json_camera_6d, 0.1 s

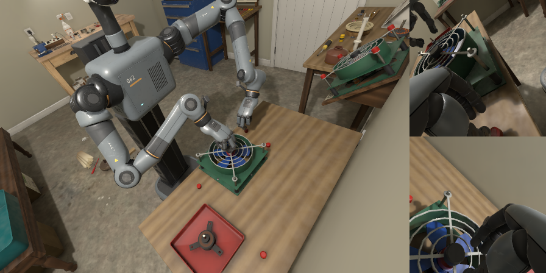R 80 35 751, 20 66 72, 81 30 -50, 31, tips 17 23 124, 26 70 125, 6 70 125, -13 41 62. L 199 -66 934, 21 67 71, 53 -69 49, 20, tips 17 -29 122, 25 -66 124, 6 -66 124, -13 -40 66. Base. Camera 731, -20 -66 -72
{"right": {"position": [0.080, 0.035, 0.751], "rotation": [0.546, -0.689, 0.477, 0.813, 0.298, -0.500], "gripper": 0.031, "thumb": [0.017, 0.023, 0.124], "index": [0.026, 0.070, 0.125], "middle": [0.006, 0.070, 0.125], "ring": [-0.013, 0.041, 0.062]}, "left": {"position": [0.199, -0.066, 0.934], "rotation": [-0.818, -0.279, 0.502, 0.535, -0.690, 0.488], "gripper": 0.020, "thumb": [0.017, -0.029, 0.122], "index": [0.025, -0.066, 0.124], "middle": [0.006, -0.066, 0.124], "ring": [-0.013, -0.040, 0.066]}, "base": [0.000, 0.000, 0.000]}

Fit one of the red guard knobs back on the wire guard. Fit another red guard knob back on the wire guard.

{"right": {"position": [0.046, 0.059, 0.737], "rotation": [0.283, -0.738, 0.613, 0.939, 0.082, -0.335], "gripper": 0.031, "thumb": [0.017, 0.023, 0.123], "index": [0.026, 0.070, 0.125], "middle": [0.006, 0.071, 0.125], "ring": [-0.013, 0.040, 0.065]}, "left": {"position": [0.198, -0.066, 0.933], "rotation": [-0.818, -0.279, 0.503, 0.535, -0.690, 0.488], "gripper": 0.030, "thumb": [0.017, -0.024, 0.124], "index": [0.025, -0.070, 0.125], "middle": [0.006, -0.070, 0.125], "ring": [-0.013, -0.040, 0.066]}, "base": [0.000, 0.000, 0.000]}
